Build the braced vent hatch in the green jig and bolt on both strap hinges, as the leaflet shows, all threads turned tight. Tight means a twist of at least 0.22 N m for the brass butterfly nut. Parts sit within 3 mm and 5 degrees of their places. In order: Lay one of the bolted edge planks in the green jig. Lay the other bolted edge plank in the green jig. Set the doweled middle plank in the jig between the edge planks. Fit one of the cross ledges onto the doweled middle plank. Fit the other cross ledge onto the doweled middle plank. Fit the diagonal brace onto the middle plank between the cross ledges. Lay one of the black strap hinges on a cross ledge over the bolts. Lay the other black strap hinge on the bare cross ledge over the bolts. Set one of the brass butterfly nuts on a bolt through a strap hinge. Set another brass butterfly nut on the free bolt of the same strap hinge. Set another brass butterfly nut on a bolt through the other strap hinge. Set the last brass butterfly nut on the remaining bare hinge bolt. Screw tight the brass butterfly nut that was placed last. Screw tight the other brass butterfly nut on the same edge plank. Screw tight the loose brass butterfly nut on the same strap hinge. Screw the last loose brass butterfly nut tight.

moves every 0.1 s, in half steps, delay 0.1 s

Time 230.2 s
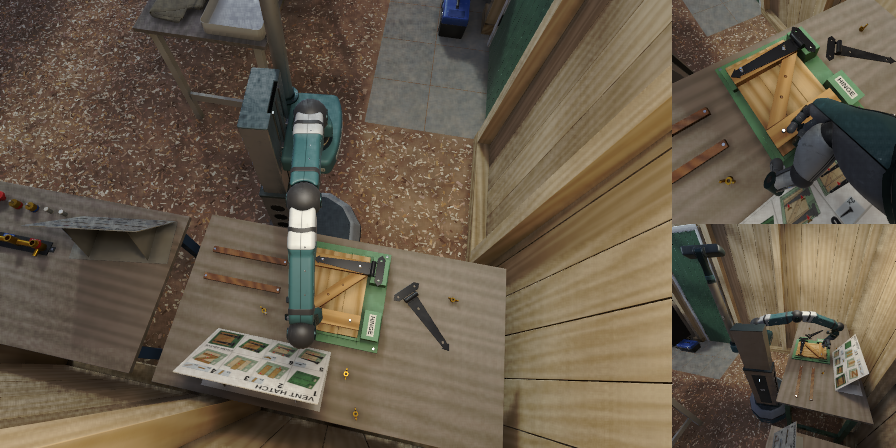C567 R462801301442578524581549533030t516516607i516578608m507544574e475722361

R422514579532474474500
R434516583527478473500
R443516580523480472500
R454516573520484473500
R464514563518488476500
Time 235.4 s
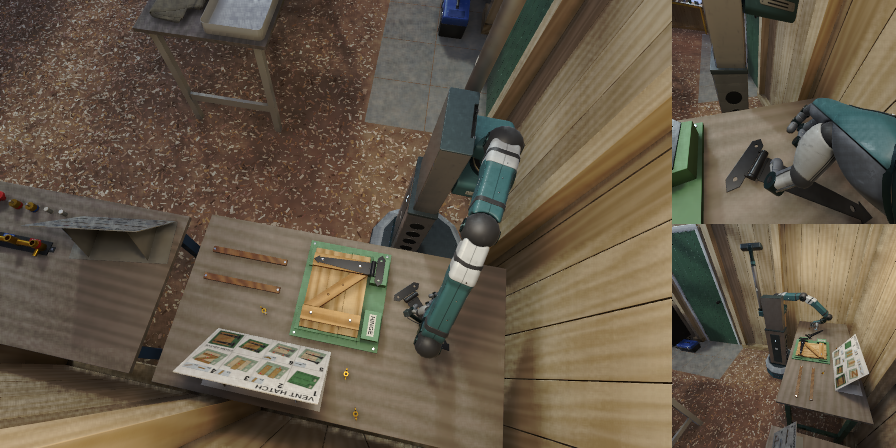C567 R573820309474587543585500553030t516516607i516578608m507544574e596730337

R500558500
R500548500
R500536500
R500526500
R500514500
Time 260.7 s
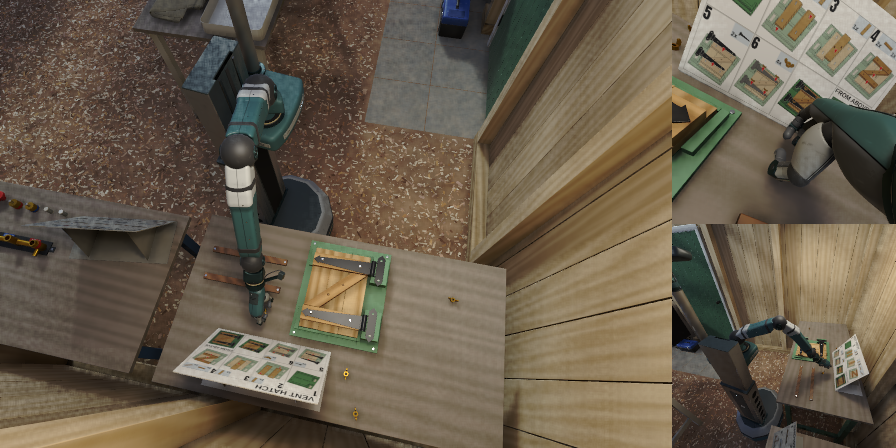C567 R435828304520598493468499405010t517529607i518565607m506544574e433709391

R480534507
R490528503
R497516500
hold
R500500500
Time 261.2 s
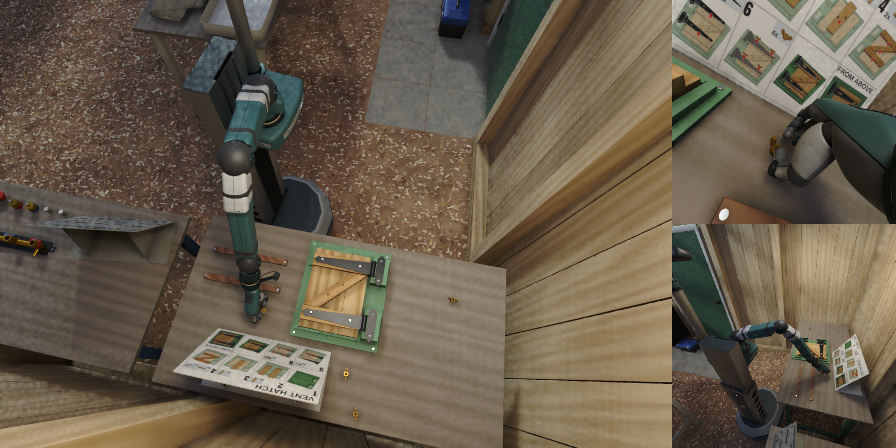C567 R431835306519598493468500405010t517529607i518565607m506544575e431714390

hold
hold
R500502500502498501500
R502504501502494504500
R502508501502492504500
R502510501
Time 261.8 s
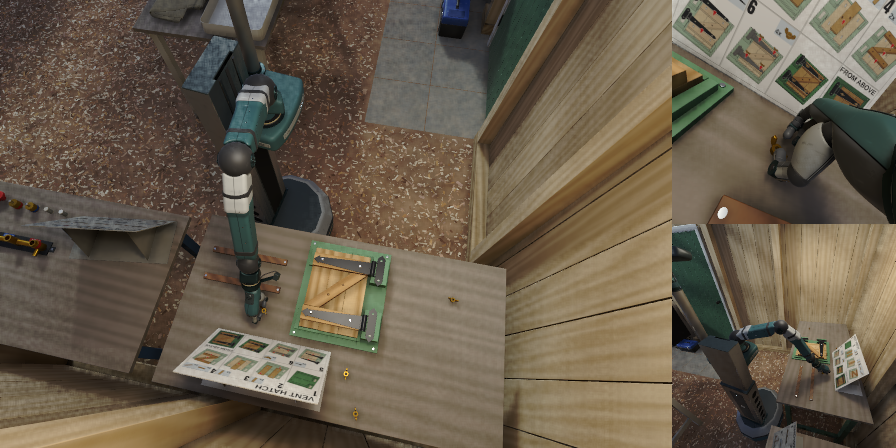C567 R431836306517598495470500405010t517529607i518565607m506544575e431714390

R500510500
R500510500500500500500
R499512502
R499512502
R500508500
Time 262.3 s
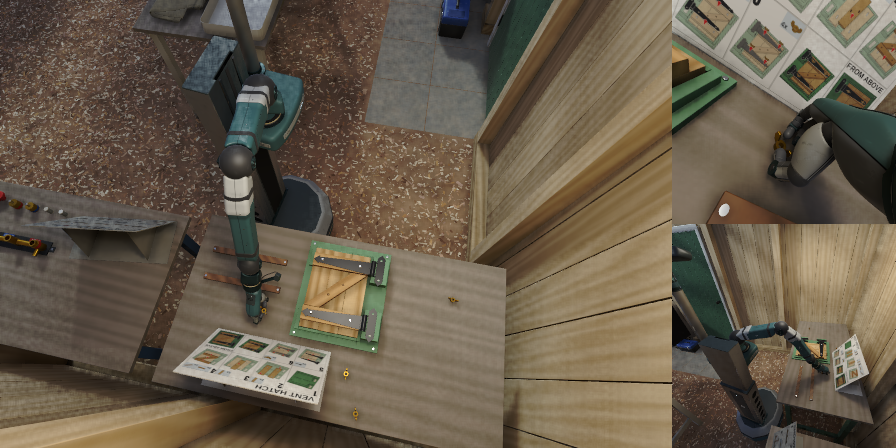C567 R431839306516599495471500404010t517529607i518565607m506544575e431717389

hold
R500502500
R500502500
R500504500
R500504500
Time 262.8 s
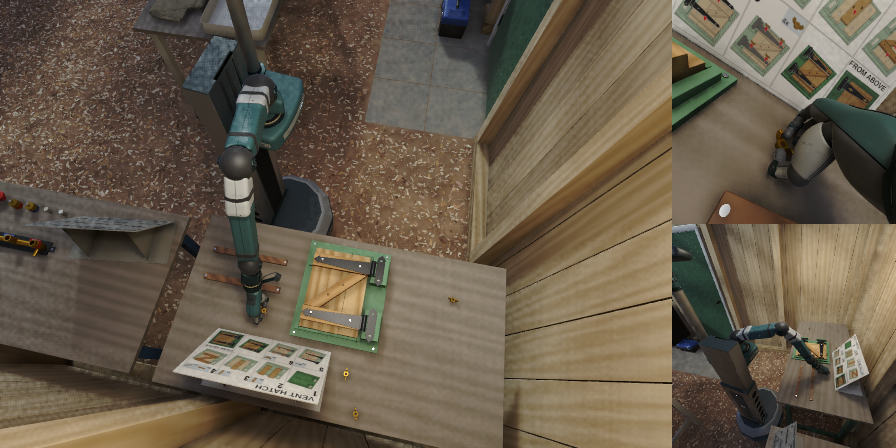C567 R431840306516599495471500404010t517529607i518565607m506544575e431718389

R500504500
R500504500
R500506500
R500506500
R500500500
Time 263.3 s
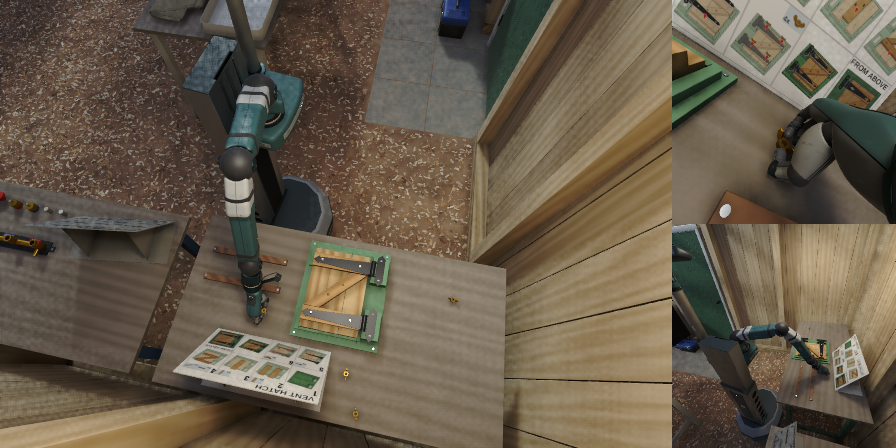C567 R431841306516599495471500404009t517529606i518565607m506544575e431719389

hold
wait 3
Rt501500500
Rt501502500i500498500
Rt500505500i500495500
hold
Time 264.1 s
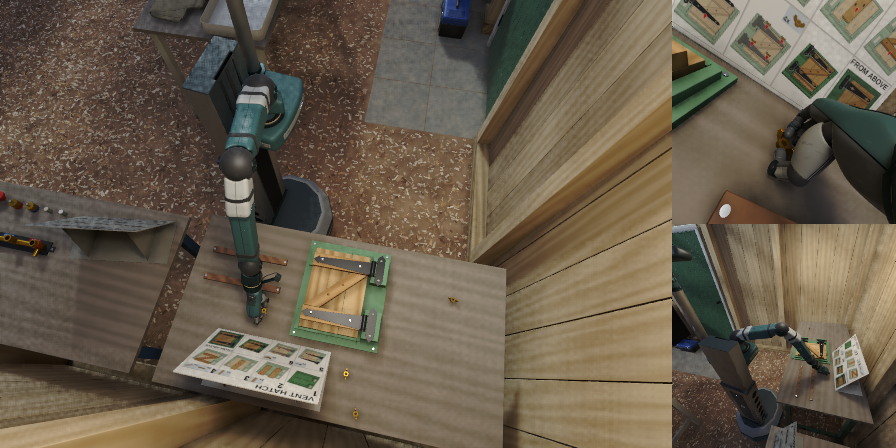C567 R431841306516599495471500404008t518530606i518564607m506543574e431718389

Ri501495500
Rt500498500i500499500
Rt500500499i500498499m500500498
Rt500501498i500498498m500500497
Rt501504498i501497498m500500497
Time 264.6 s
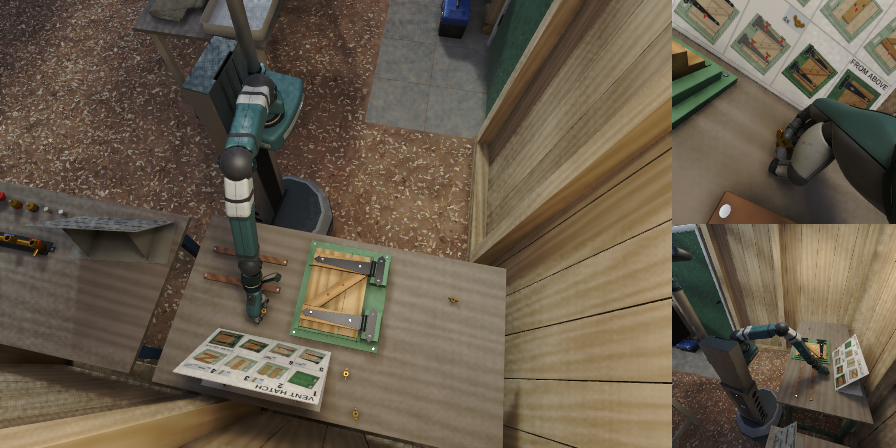C567 R431841306516599495471500404005t517532606i518560608m506543573e431718389

Rm500500497
Rm500500497
Rm500500497
Ri500497499m500500497
R500494500t500502499m500500497
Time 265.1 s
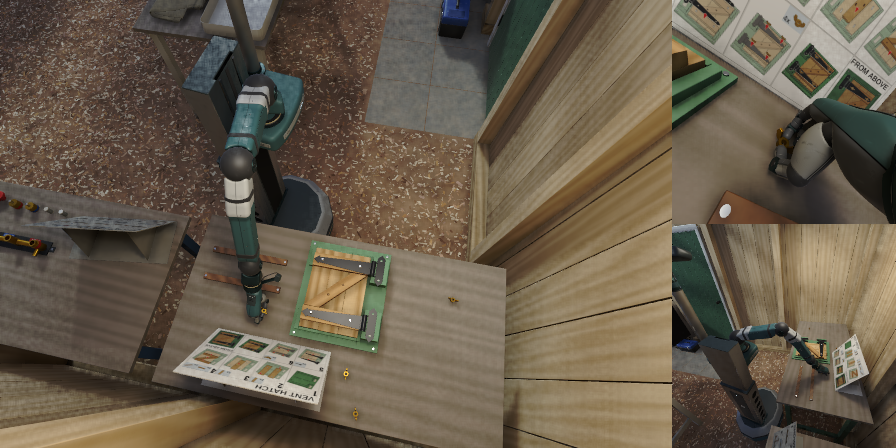C567 R431841306516599495471500404004t518533606i519560607m506544569e431718389

R500488500
R500486500m500501498
R500482500
R500474500
R502462501
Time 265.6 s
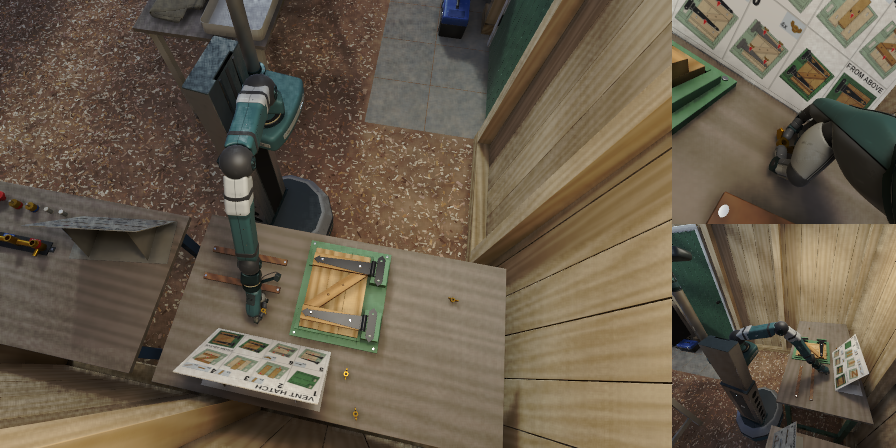C567 R431837306516599495471500404004t518533606i518560607m506545565e431715390

R521454495500496500500
R547448490500492500500
R576448484500486500500
R601454480502482501500
R610460482501482498500
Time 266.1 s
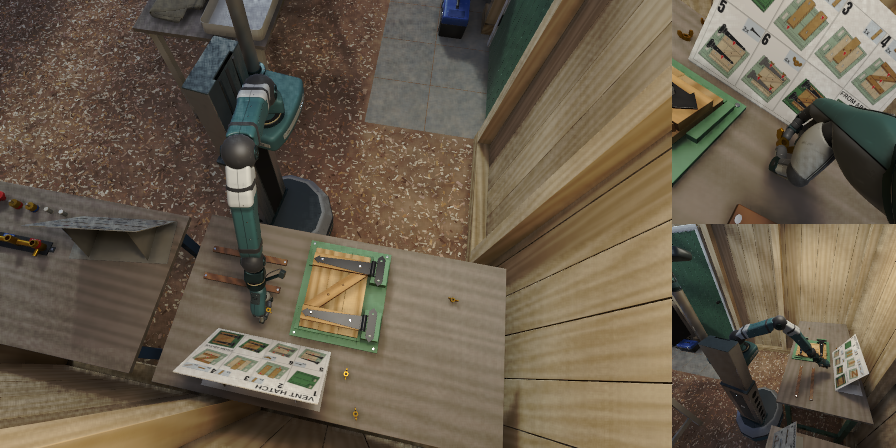C567 R441826304516599496477500403004t518533606i518560607m506545565e436707392

R609464486500482500500
R602472493500484500500
R591478495500486500500
R572492496500488500500
R556508499500492500500
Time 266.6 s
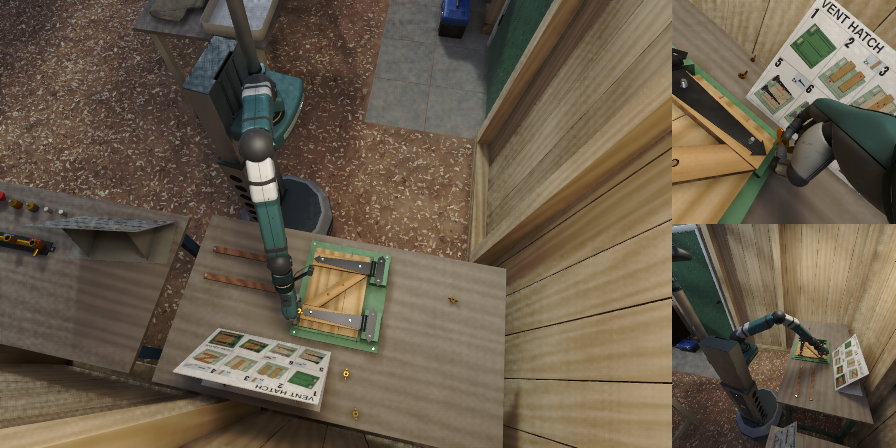C567 R470817301516599499494500400004t518533606i518560607m506545565e450705394

R534518501
R514526501500498500500
R504518501
R502508501
hold
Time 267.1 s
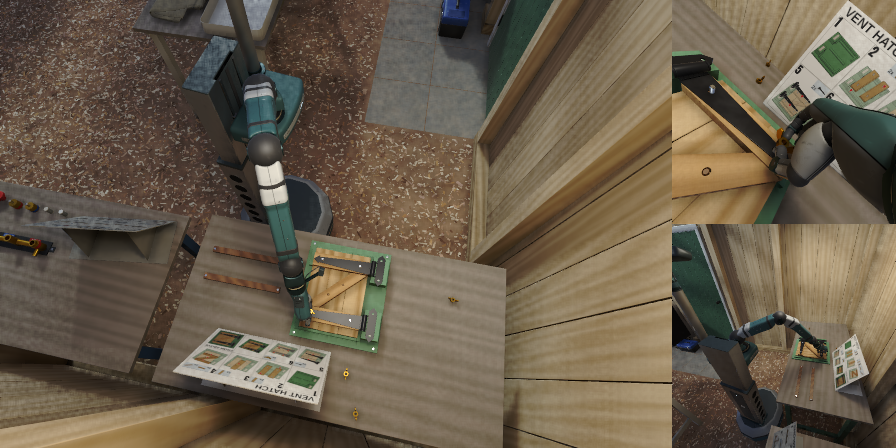C567 R476821301516599500497501400004t518533606i518560607m506545565e452709393

hold
hold
R497504500502506497500
R497508500505508494500
R499508502
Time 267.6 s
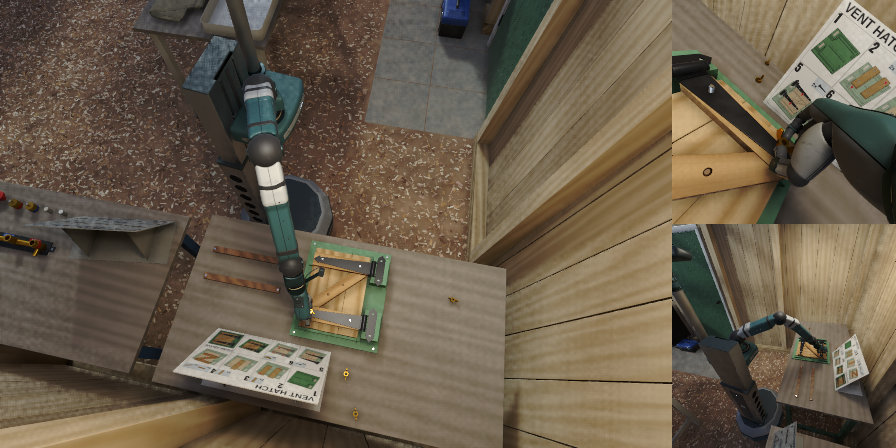C567 R476822302518598501495502400004t518533606i518560607m506545565e452709393

R500506500501502498500
hold
hold
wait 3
R500500500499498502500
R499502502
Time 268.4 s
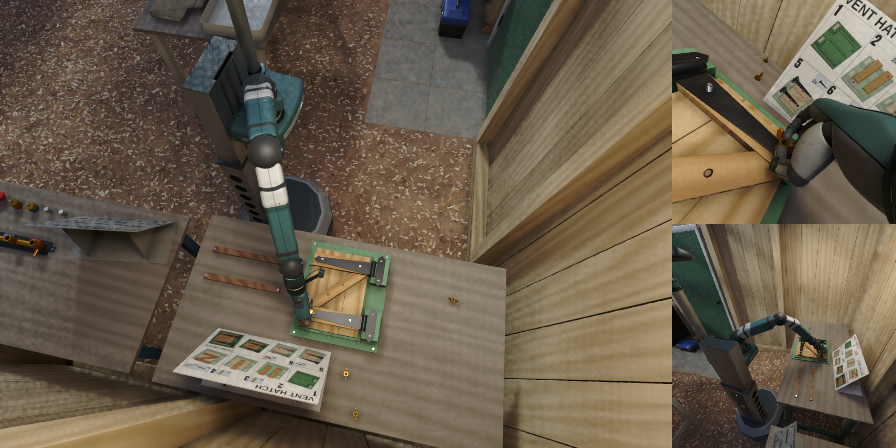C567 R476823302519598501493503400004t518533606i518560607m506545565e452710392

R499504502
R500506500
R500506500
R500506500
hold
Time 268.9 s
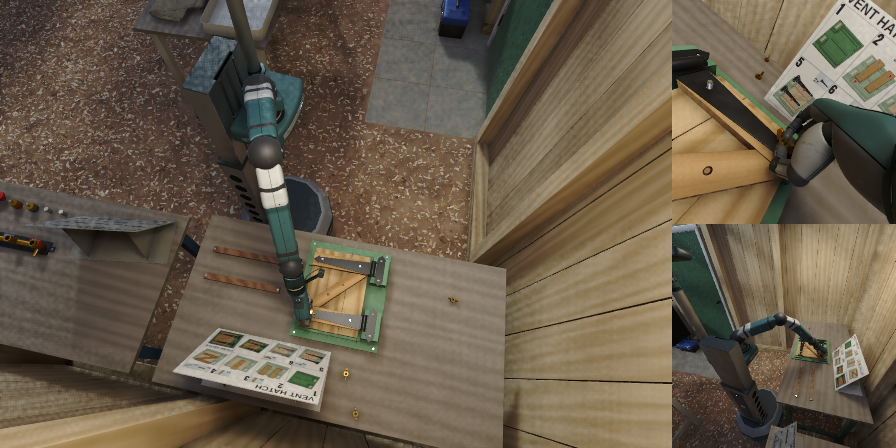C567 R476825302519598501494502400004t518533606i518560607m506545565e452711392

hold
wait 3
R500502500
R500504500t500501500m500500499
Ri500499500m500500499
Rt500499500i500501500m500500501
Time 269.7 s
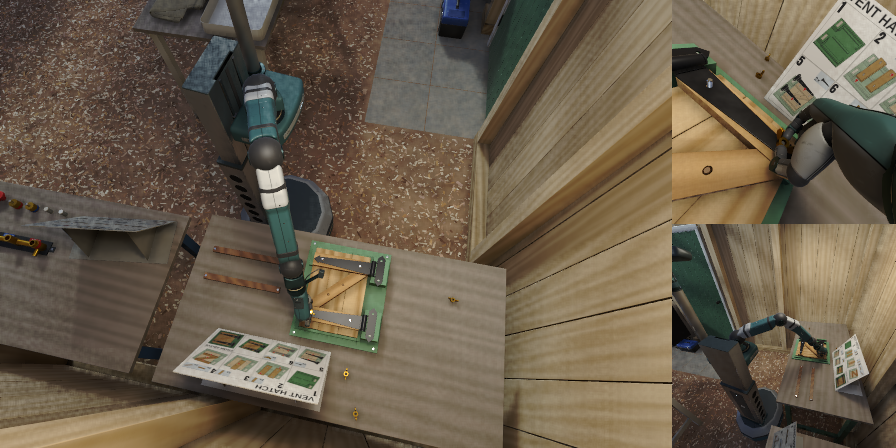C567 R476825302519598501494502400004t518533606i518560607m506545565e452712392

Rt500497500i500503500m500500501
Rt500496500i500504500
hold
Rm500499503
Rm500499505
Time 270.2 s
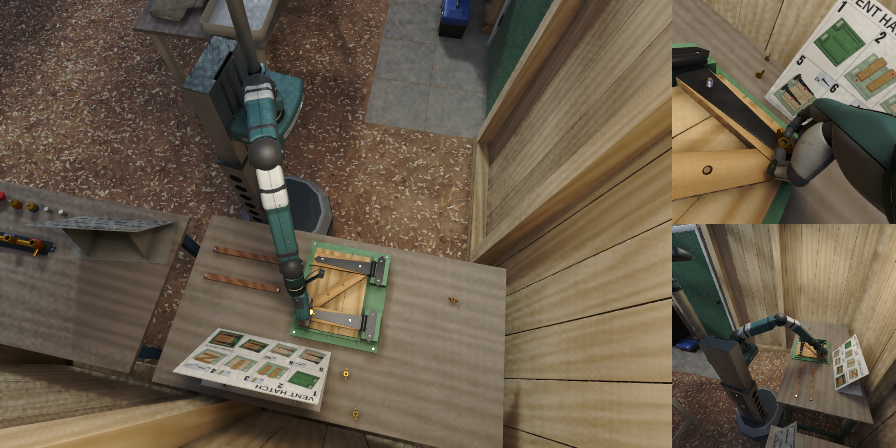C567 R476825302519598501494502400010t518529606i518565608m506545566e452712392

R500496500t499499500m500500506
R502480501i499501500m500500505
R508462499t500501500i499500500m500500504
R529450494499502494500t500501500
R553446489497504490500i500499500
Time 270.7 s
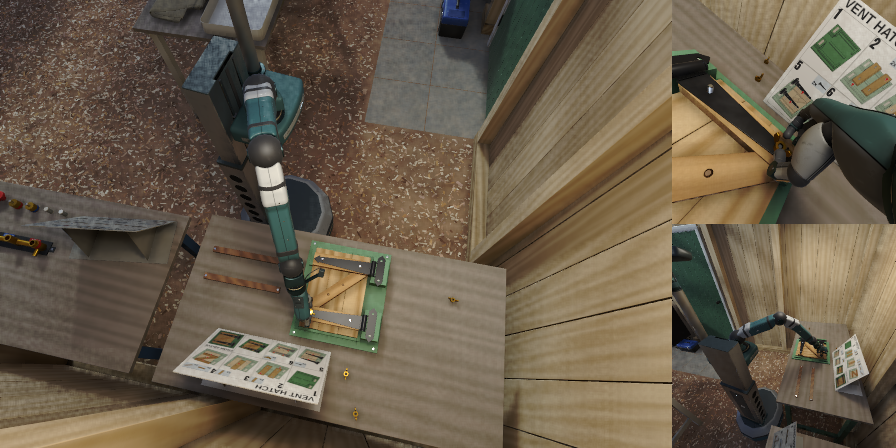C567 R477820301519598501494502400011t518529606i517565608m506544573e453707393

R569452487497504488500
R574460487495506486500
R567472490497504488500
R555478493498504489500
R542484496499502492500
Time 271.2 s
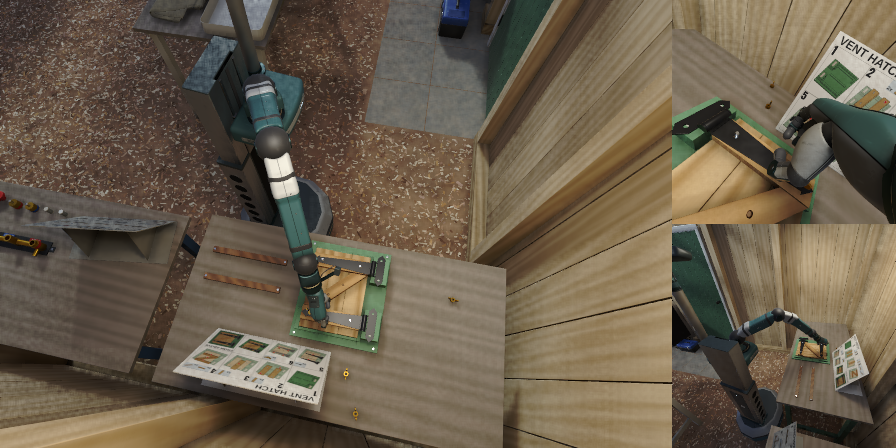C567 R495809298530595497490500401010t518529606i517565608m506544574e460705396

R530490497499502494500
R517494497
R506498499498500499500
hold
hold
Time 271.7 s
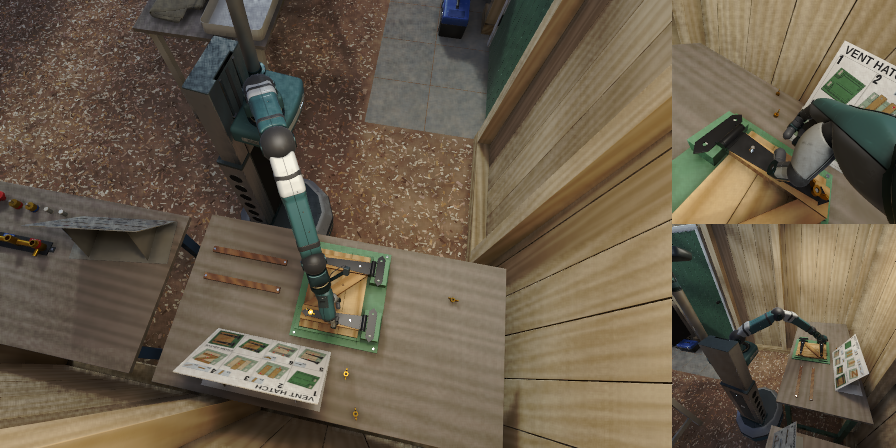C567 R500807298534594496488500401010t518529606i517565608m506544574e461705396

B501500500
B507500503
B519500508
B532500514
B543501519
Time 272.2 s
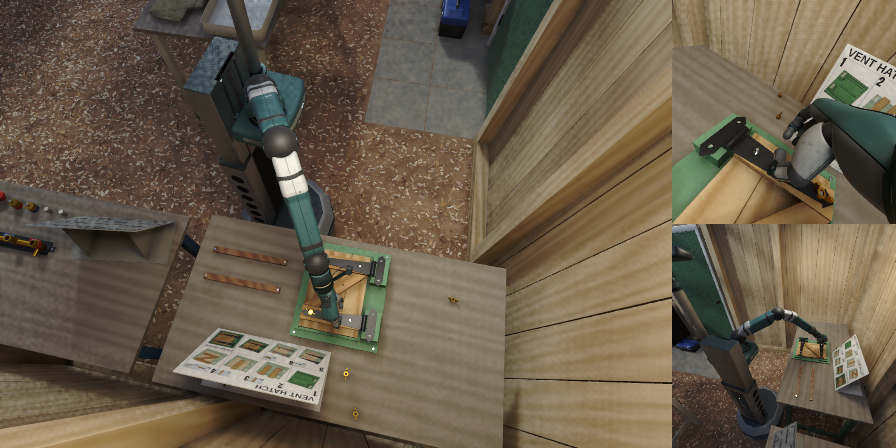C567 R508806297534594496490500401010t518529606i517565608m506544574e470705395

B552501524
R502500501 B558501525
B562501526
B561502526
B558502525
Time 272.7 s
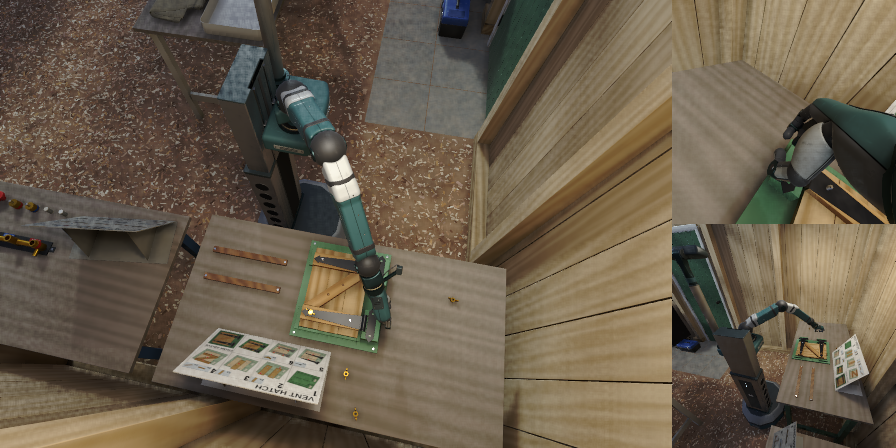C567 R554807297534594500499500400010t518529606i517565608m506544574e508705391

B551501521
B542501516
R497498500 B531501513
B518500508
hold
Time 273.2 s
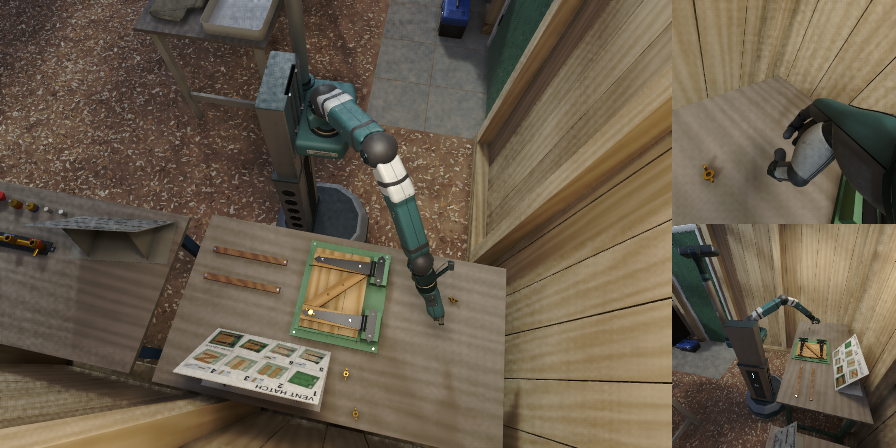C567 R588807300534594502506500400010t518529606i517565608m506544574e533705390

hold
R497498500
hold
hold
hold
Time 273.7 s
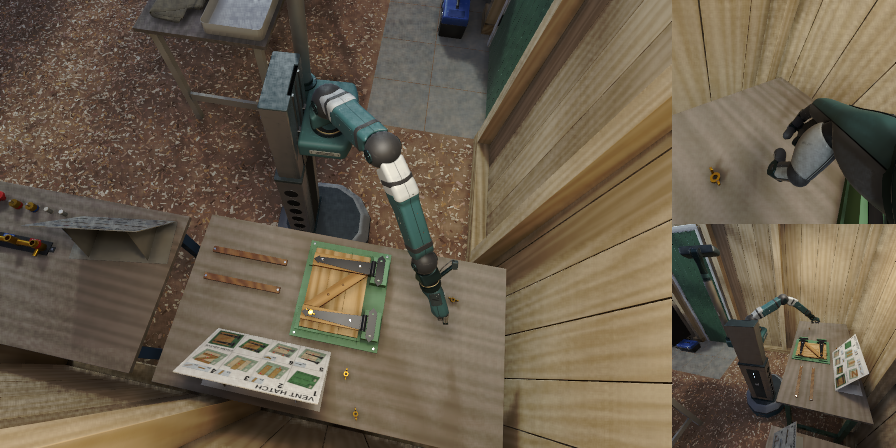C567 R589807300534594502506500400010t518529606i517565608m506544574e532705390

hold
R511512506500498500500
R523524512500496500500
R535538521500494500500
R545546526500492500500
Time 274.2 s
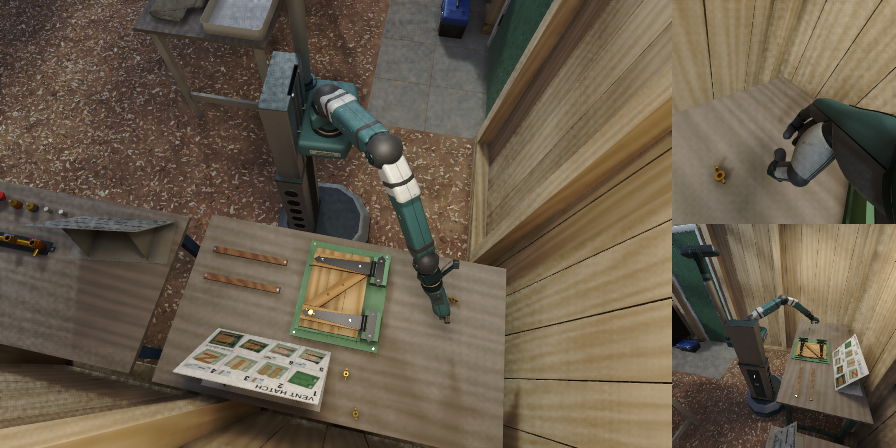C567 R591809302534594503508500400010t518529606i517565608m506544574e534707390

R552556531500490500500
R552562534500490500500
R548560533500490500500
R540552527498492499500
R530546520498494499500
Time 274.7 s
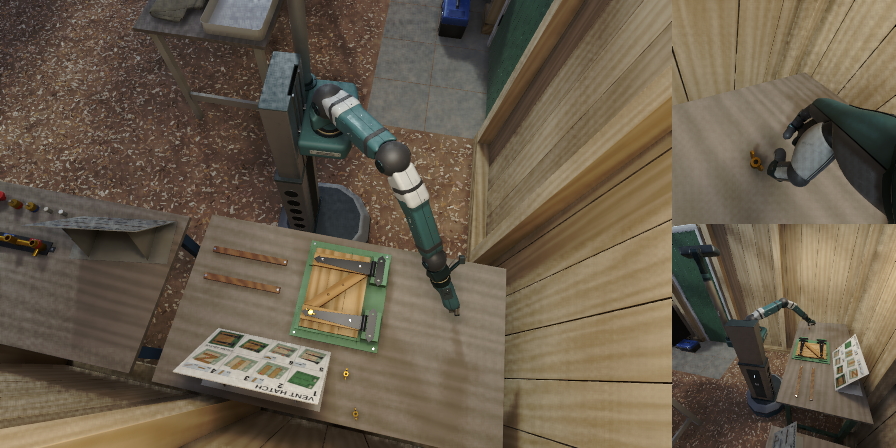C567 R603824310533594506516500401010t518529606i517565608m506544574e541718391

R519540514500496500500
R510532507
R503524502
R502514501
hold
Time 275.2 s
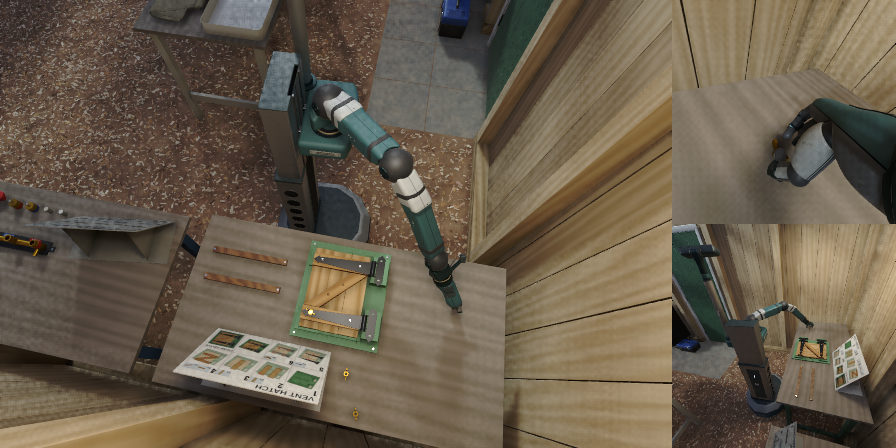C567 R608835313533594507520500402010t518529606i517565608m506544574e544727391

hold
hold
hold
R498502499501502498500
R497504498500504497500
R497508498500504497500
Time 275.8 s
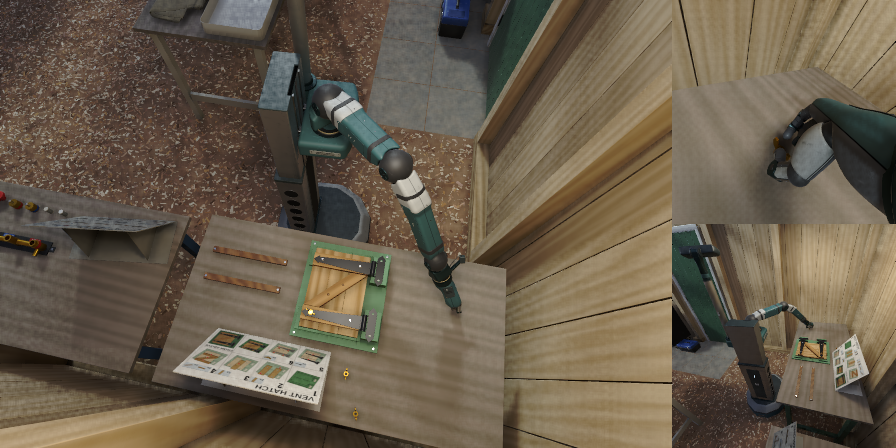C567 R608836313534594506518500402010t518529606i517565608m506544574e544728391

R498510499
R500510500
R500512500
R500512500
R500512500
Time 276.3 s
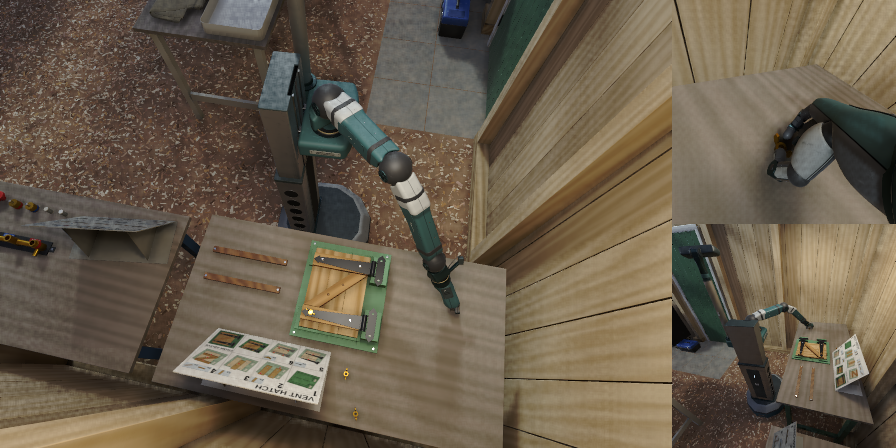C567 R608839313535594506517500402010t518529606i517565608m506544574e544730390

R500508500
hold
hold
R500502500
R500504500
R500506500
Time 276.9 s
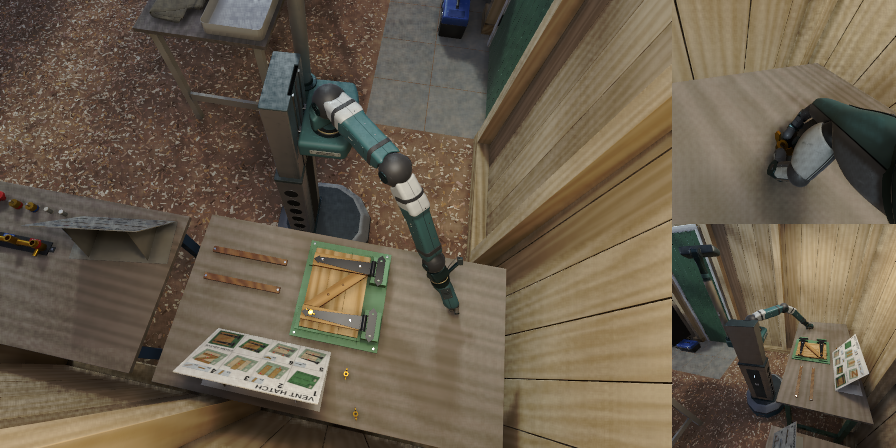C567 R608840313535594506517500402010t518529606i517565608m506544574e544732390

R500506500
R500504500
R500504500
R500506500
R500500500
hold
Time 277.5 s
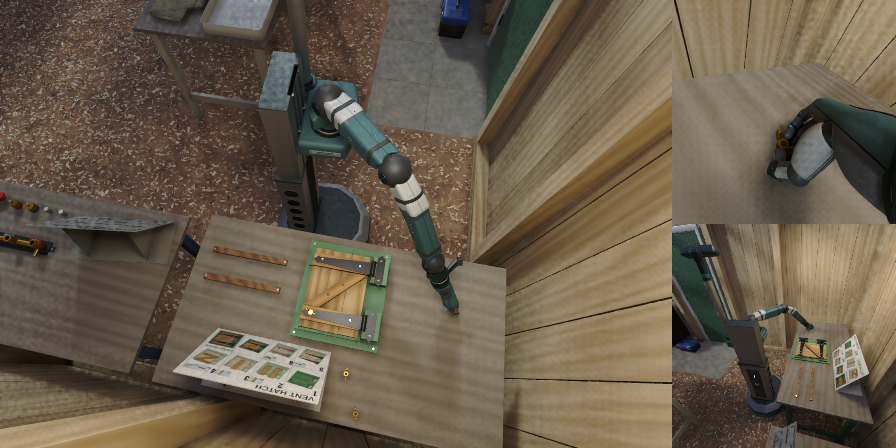C567 R608841313535594506517500402010t518529606i518565608m506544574e544733390

Rt500500501
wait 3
Rt500503500i501496500
Rt500505500i501495500
Ri501495500
Ri500495500
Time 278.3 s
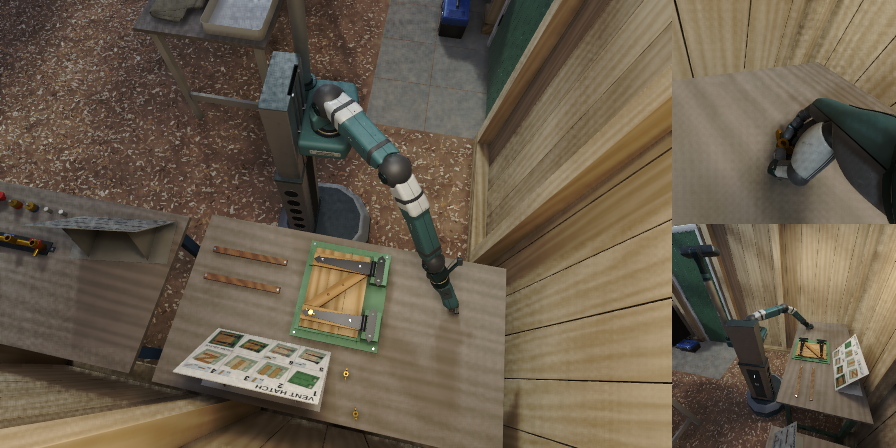C567 R608841313535594506517500402006t518531607i518562608m506544574e544732390

Rt500499499i500499499
Rt500501498i500497498m500500497
Ri500498498
Ri500498499m500500497
Rt500501500m500500497
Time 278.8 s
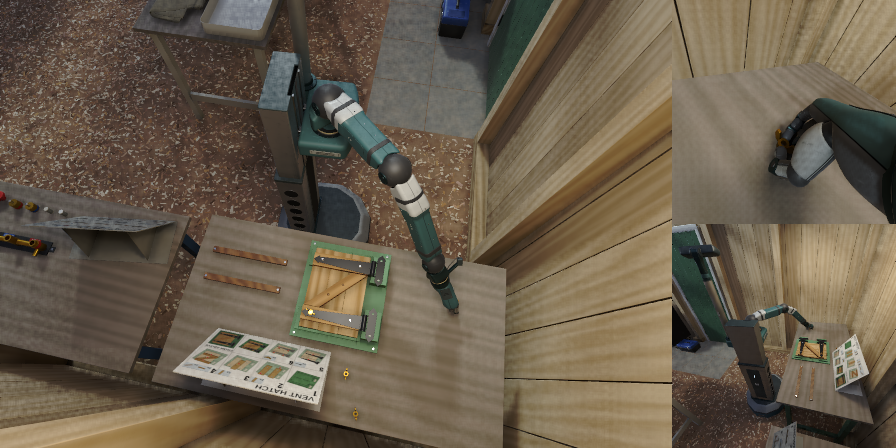C567 R608841313535594506517500402004t518532606i518560607m506544571e544733390

Rm500500497
hold
hold
R500494500
R500488500
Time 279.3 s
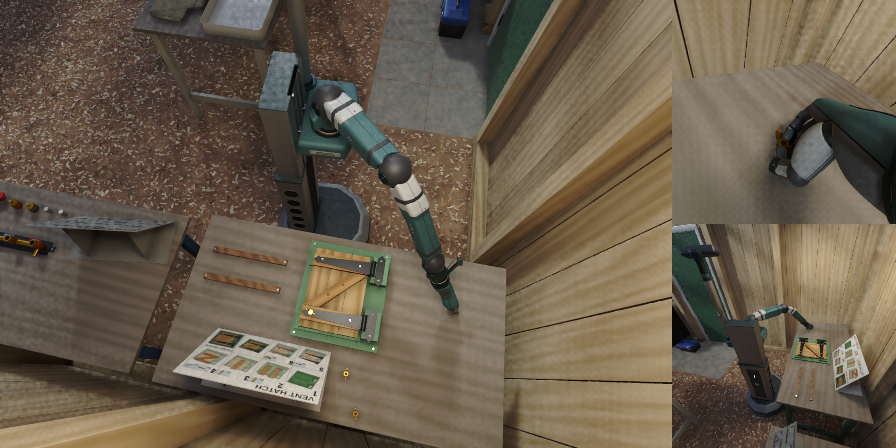C567 R608841313535594506517500402004t518533606i518560608m506544568e544732390

R500484500
R499484502
R500474500
R497462498
R476458489500504500500
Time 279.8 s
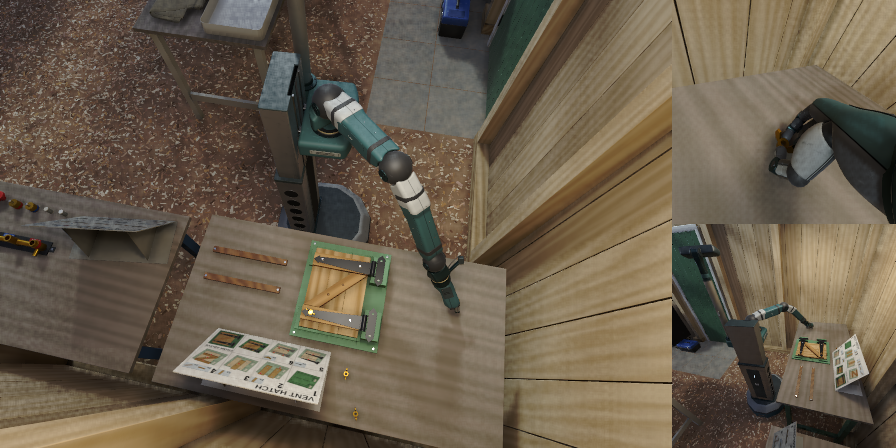C567 R608835313535594506517500401004t518533606i518560608m506544568e544726391

R451456479500508500500
R424462469500514500500
R401472459500518500500
R388478460500518500500
R381482462502518501500
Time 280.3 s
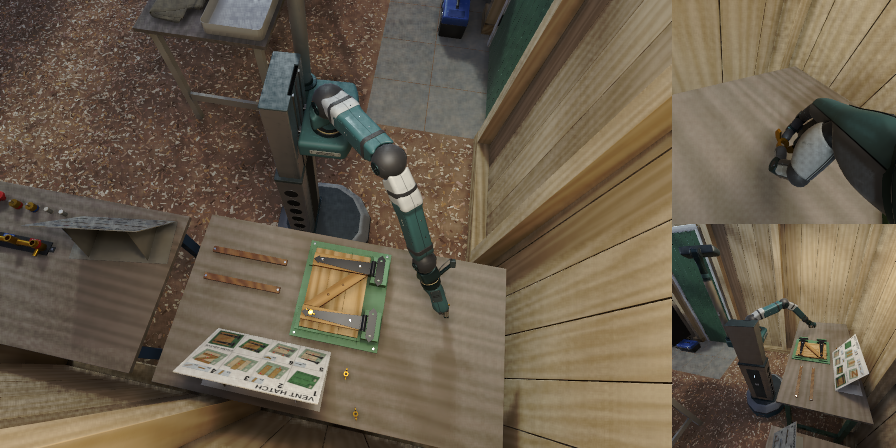C567 R592826306536593502508500400004t518533606i518560608m506544568e536717388

R379484465502520501500
R377482469500520500500
R375482475500520500500
R373482481500520500500
R372482485500520500500
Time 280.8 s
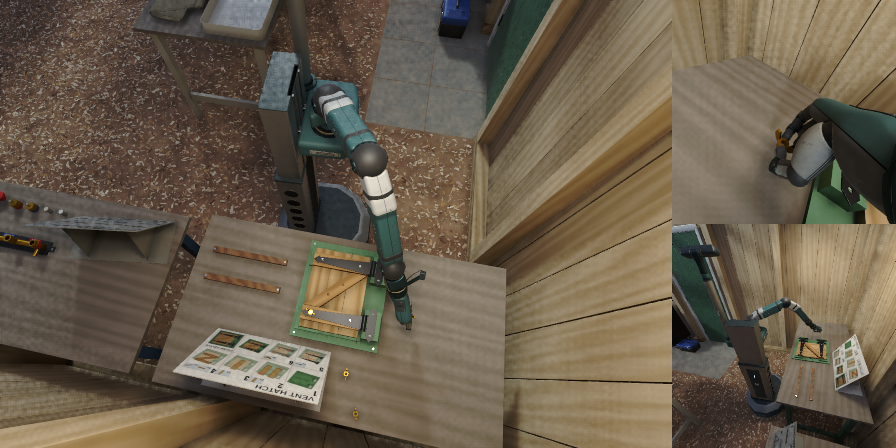C567 R560821296535593496489500401004t518533606i518560608m506544568e521708384

R374482489502520501500
R380482494502518501500
R387484499499518502500
R399490502500516500500
R412494505500514500500
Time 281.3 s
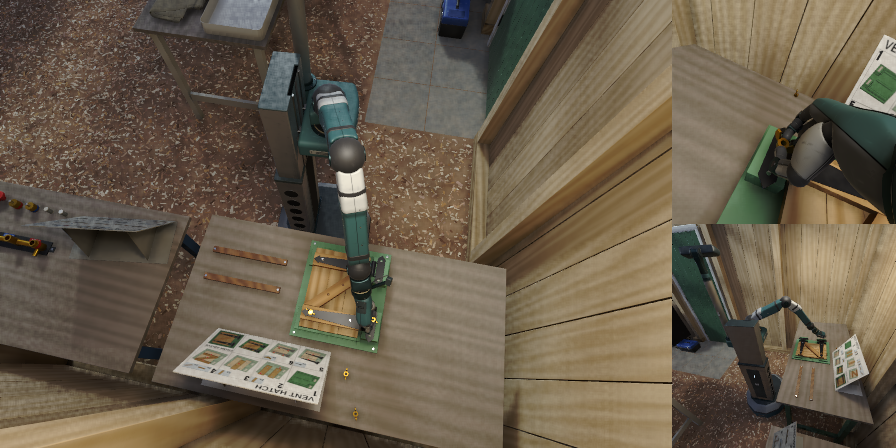C567 R524816293534594489469500405004t518533606i518560608m506544568e504700383

R432506505500510500500
R449518505500508500500
R470526503
R489528502
R497518500
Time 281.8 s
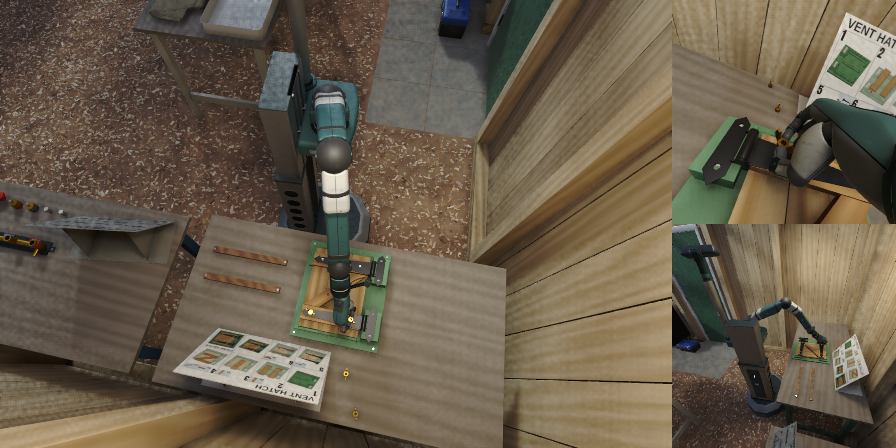C567 R511820294533594486462500408004t518533606i518560608m506544568e499703382

R498506499500500500500
hold
hold
hold
R502502504503502500500
R504504505504502498500
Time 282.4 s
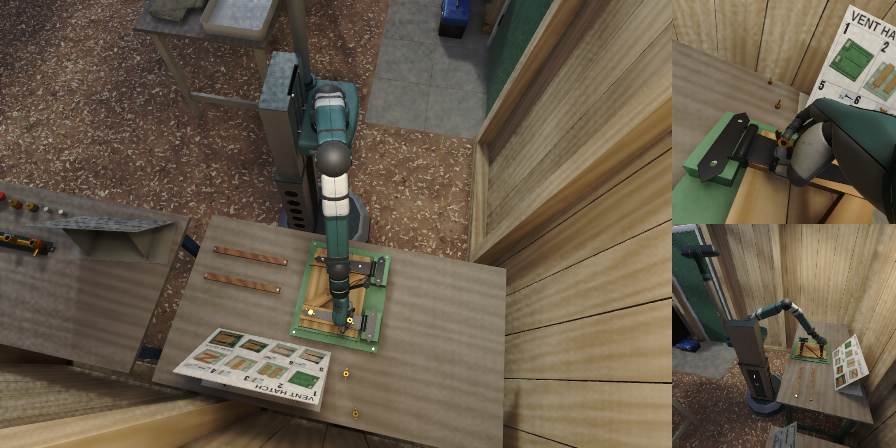C567 R510822293533594487462500408004t518533606i518560608m506544568e499703382

R503506502
R500506500
R500504500
hold
hold
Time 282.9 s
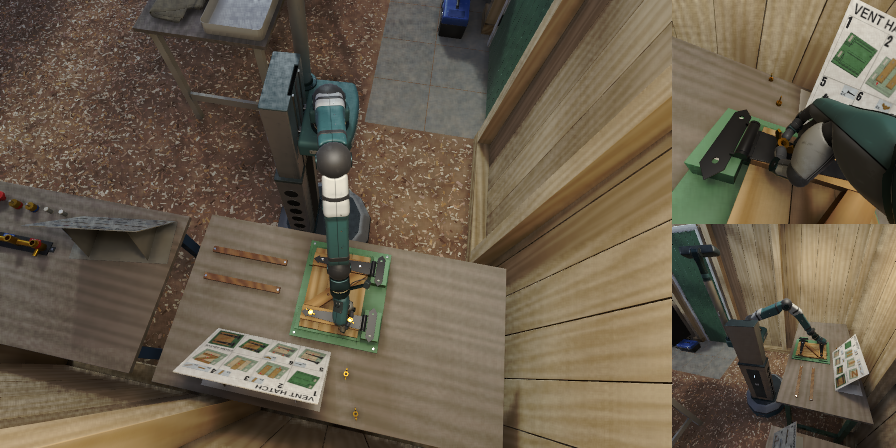C567 R511823294533594488461502408004t518533606i518560608m506544568e499704381

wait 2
R500500500501502498500
R501502498502504497500
R501504498
R500506500
R500506500
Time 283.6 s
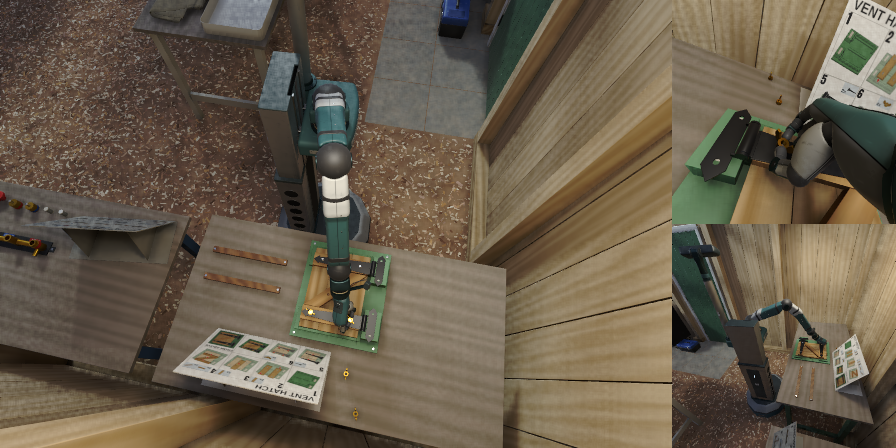C567 R511824294534593488459503409004t518533606i518560608m506544568e499705381

R500504500
R500502500
hold
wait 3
R499504502
R499506502
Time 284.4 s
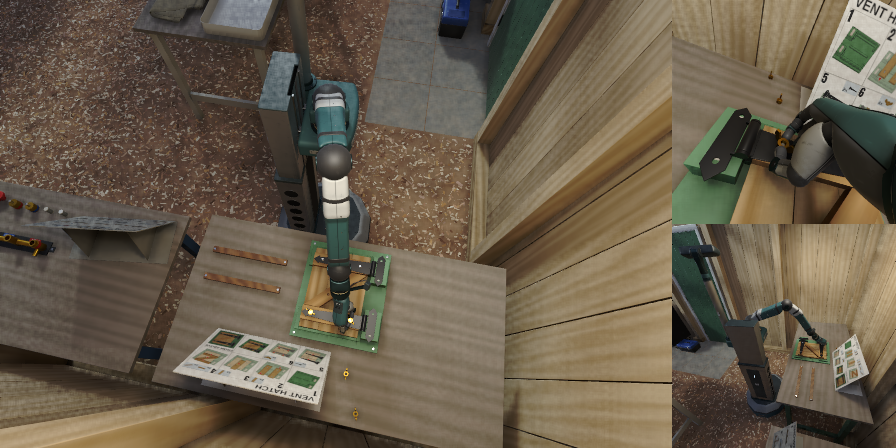C567 R511824294534593488459503409004t518533606i518560608m506544568e499706381

R500504500i500499500
Rt500499500i500501500
R500500500t500496501i500503500
Rt500495501i500504500
Rt500496500
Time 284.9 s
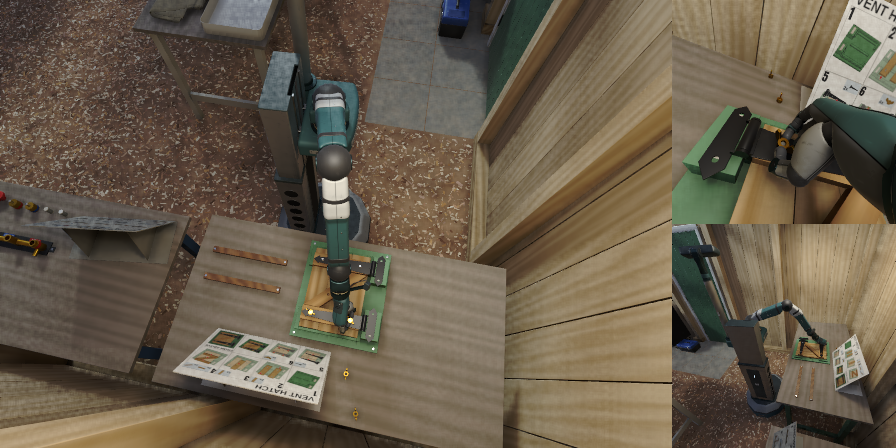C567 R511825294534593488459503409008t518530607i518562608m506544568e499706381

Rt500499499i500503500m500500503
Rm500500504
R500496500i499501500m500500505
R500482500
R504464501i500499500m500500502
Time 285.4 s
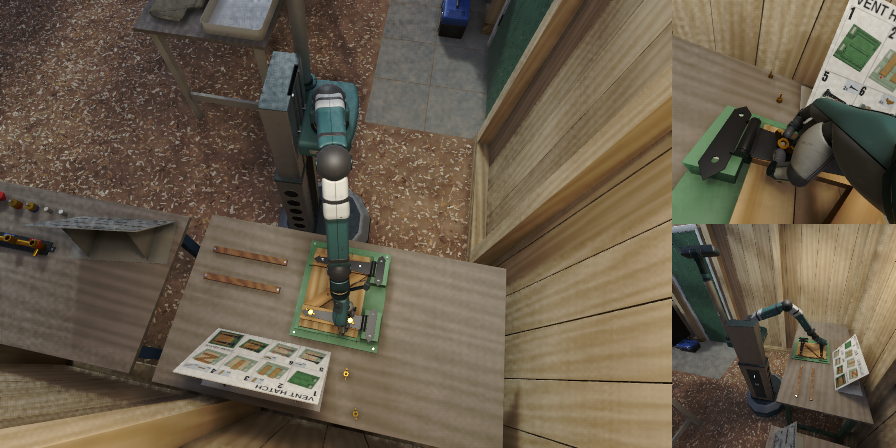C567 R511825294534593488459503409011t518528606i518566608m506544573e499705381

R523446502498498499500t500503500i501497499m500500499
R546438504498494499500t499500500i500499500m500500501
R578448508498488499500t500501500
R605462513497484498500
R614478517495484496500
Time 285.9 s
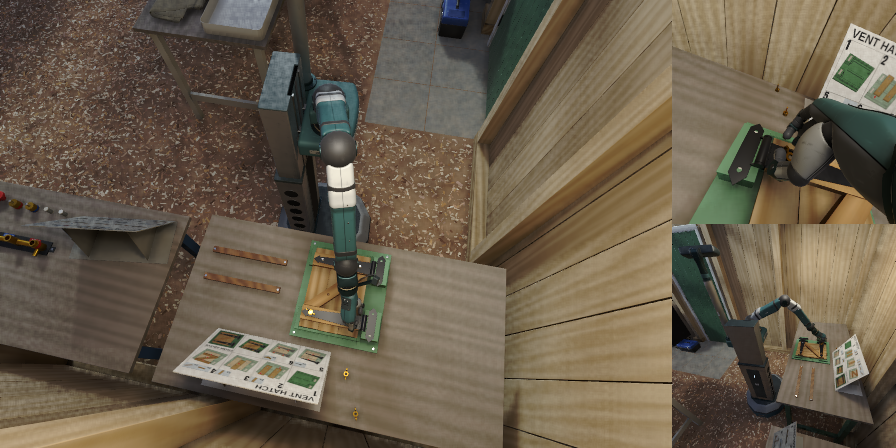C567 R524811295536593489465502406010t518529606i518564608m506543574e506695386

R611492522496486495500
R598502522498486496500
R585510520498488496500
R567516520498490496500
R553518516498492499500
